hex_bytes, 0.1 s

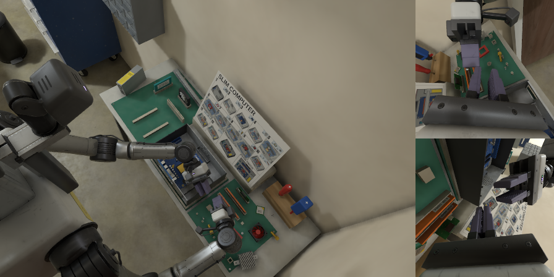R 128 1116 275, -19 37 91, -54 -81 22, 1. L 74 1105 310, 46 45 -76, -81 56 -17, 17. Base. Camera 1254, 7 90 44, 100 -8 0

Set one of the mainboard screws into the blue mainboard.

89D8707F56FD7617BBFFF800800800800800800D0E800800800
